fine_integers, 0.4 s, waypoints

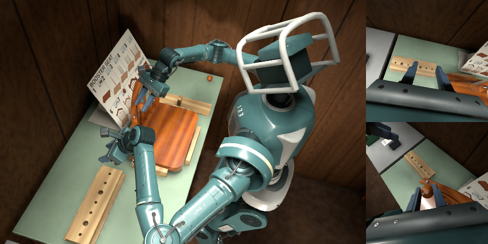R 479 74 344, 23 59 -77, 94 -35 1, 29. L 472 312 345, 64 10 -76, 16 -99 1, 46. Base. Camera 35 763 1302, 22 -57 -79, -89 -44 7
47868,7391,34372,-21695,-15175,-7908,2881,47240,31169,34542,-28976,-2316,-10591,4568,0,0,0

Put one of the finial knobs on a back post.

48312,7677,34308,-21668,-15138,-7979,5,47240,31129,34552,-28981,-2310,-10591,4568,-8,-7,1
